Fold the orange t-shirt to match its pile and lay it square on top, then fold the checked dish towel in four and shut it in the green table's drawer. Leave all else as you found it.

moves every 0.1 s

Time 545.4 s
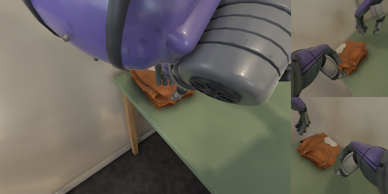C546 R555554335487598516439480577029t515524624i521569625m504569625r487569622e618524250 L516555309497598521515521403030t515476624i521431626m504431626r487430622e451494294 E506546

R499499504 L498500501500499500500
R497499507500500499500t500498500i500503500m500503500r500503500 L497500501499499500500t500502500i500497500m500498500r500498500
R496498512499500499500t500497500i500504500m500504500r500504500 L495499502499498500500t500502500
R495497516499501499500i500503500m500502500r500502500 L493498503498497500500t500502500i500498500m500498500r500498500
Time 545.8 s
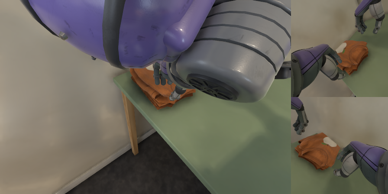C546 R554553338488598515439480577035t515522624i522572625m504572625r487573622e616524252 L515555310497598520516520403034t515477624i521429626m504429626r487428622e450494295 E506546

R494496519498501499500t500495500i499505500m500505500r500505500 L492498504498496499500t500503500i500498500m500498500r500497500
R492496521498501498500t500498500i499502500m500502500r500502500e487491520 L491499504498496499500m500498500
R492497522t500494500i500506500m500506500r500506500 L490499504498497500500t500503500i500497500m500497500r500497500
R492498523499501498500t500498500i500502500m500502500r500502500 L490499505497497500500i500498500
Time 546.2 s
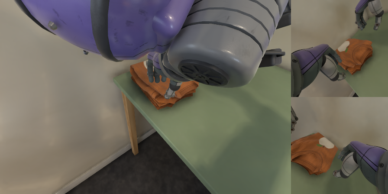C546 R551552346490599513440483578044t515518624i521577625m504577625r487577622e611521261 L511554311496599517521517404039t515480624i521426626m504426626r487425622e447494295 E506546

R492499522498501498500t500494500i500506500m500506500r500506500 L491499506497496499500t500502500i500498500m500498500r500498499
R492498523498501498500t500498500i500501500m500502500r500502500 L490500506497496499500t500502500i500498500m500498500
R492499523498501498500t500495500i500504500m500504500r500505500 L490500506497496499500t500502500r500498500
R491500522498501498500t500498500i500502500m500501500r500502500 L490500507497496499500t500502500
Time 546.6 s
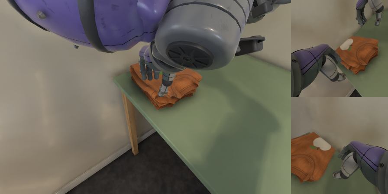C546 R548552356493599510440488579053t515513624i521581625m504581625r487582622e604520270 L507554314497599512527512404044t515482624i521424626m503423626r487423621e442495295 E506546

R490500522498500498500t500496500i500503500m500503500r500503500 L490500507497496499500i500499500
R491500523498500498500i500502500 L489500507497496499500
R491502524498500498500 L489501507497496499500
R491505524498500498500 L489503508497495499500e491502499
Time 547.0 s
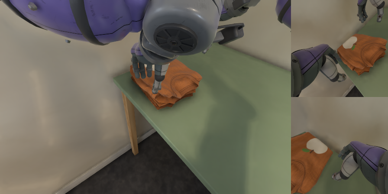C546 R544552365495600506440492580060t515509624i521584625m504584625r487585622e593519278 L503554316498600507533508406046t515484624i521423626m503423626r487422622e438497295 E506546

R490509523498500498500 L489507509497495499500e491502499
R490513523497501498500 L489509510497495499500
R490515522497501498500 L489510509497496499500
R491514520498500498500 L491510509497497499500
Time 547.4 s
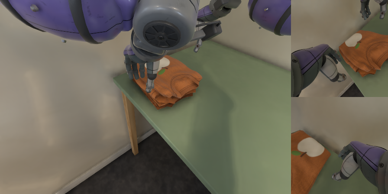C546 R540557374498600502440497580060t515509624i521584625m504584625r487585622e580520286 L498558320499600503539503408046t515484624i521423626m503423626r487422622e434498294 E506546

R493511515499500498500 L492508507497497499500
R495508511499500498500 L494506505
R498505506 L497503502499499500500
hold
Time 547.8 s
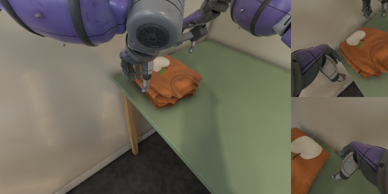C546 R538560379500600500440500580060t515509624i521584625m504584625r487585622e571522290 L496560322500600500542500409046t515484624i521423626m503423626r487422622e432501295 E506546

hold
hold
Rt500499500i500502500m500502500r500501500 L499500501500499500500t500502500i500498500m501498500r500498500
R501500499500501500500t500498500i500503500m500503500r500503500 L498500503m501497500
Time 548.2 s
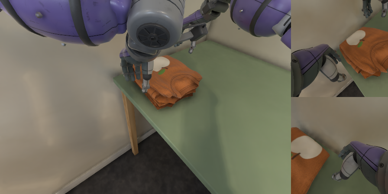C546 R538560379500600500440500580060t515509624i521585625m504585625r487585622e571522290 L496560322500600500542500409047t515484624i521422626m504423626r487422622e432501295 E506546

R502500497500502500500t500496500i500504500m500504500r500504500 L496501504500498500500t500504500i500496500m500495500r500496500
R502501496500502500500t500497500i500502500m500502500 L496502505501497500500t500502500i500498500m500498500r500498500
R502503496500502500500t500495500i500504500m500504500r500504500 L495503505501496500500t500506500i500494500m500495500r500494500
R502504496500503500500t500497500i500503500m500503500r500502500 L495504506500497500500t500502500i500498500m500498500r500498500
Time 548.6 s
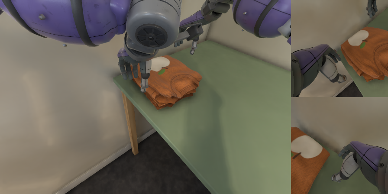C546 R538560378500600500442500581067t515506624i521588625m504588625r487589622e574522289 L494561324500600500545500411053t515487624i521419626m504419626r487419622e431501295 E506546

R502505496t500495500i500505500m500505500r500505500e510498495 L495505506500497500500t501507500i500494500m500494500r500494500
R502505496500502500500t500497500i500503500m500503500r500503500 L496505505500497500500t501502500i500498500m500498500r500498500
R501506495t500496500i500504500m500504500r500504500 L497506504500496500500t500506500i500494500m500494500r500494500
R501506496500502500500 L497506504500496500500t500502500i500498500m500498500r501498500
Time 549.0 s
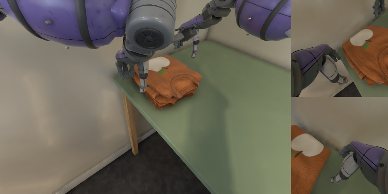C546 R539563376500600500445500583078t514500624i521594626m504594625r487594622e578522287 L492563326500600500550500413065t515493624i521413626m504413626r487412622e431503295 E506546

R501507496t501497500i500502500m500503500r500503500 L497507504500497500500t500505500i500496500m500496500r501496500
R501507497i500501500 L497507504500497500500t500503500
R501508497 L498508503501497500500r500498500
R500509497 L499509502501497500500
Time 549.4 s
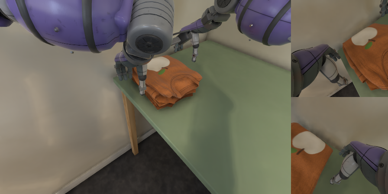C546 R540566374500600500446500584084t515497624i521596626m504596625r487597622e581523286 L491566328500600500554500416073t515497624i521409626m504409626r488409622e431505296 E506546

R500512497 L499512502500497500500
R500514497 L499514502500496500500
R500513497 L500514502500497500500
R498510497 L501510503500498500500
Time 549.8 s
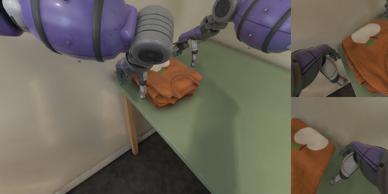C546 R540571373500600500446500584084t515497624i521596626m504596625r487597622e583525286 L491571328500600501558501418073t515497624i521409626m504409626r488409622e432508297 E506546

R495505496 L504505504e505499501
R492503494 L507502506
R491500493 L510500507
R490500493 L510500507
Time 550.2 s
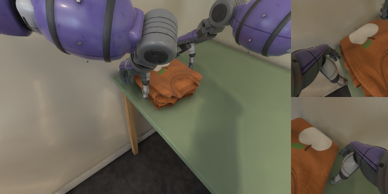C546 R537572371501600500446500584084t515497624i521596626m504596625r487597622e584526285 L493572331500600500558500419073t515497624i521409626m504409626r488409622e436508298 E506546

R491500493 L509500507
R492500494 L508500506
R494499495 L507500505
R495500496 L505500503
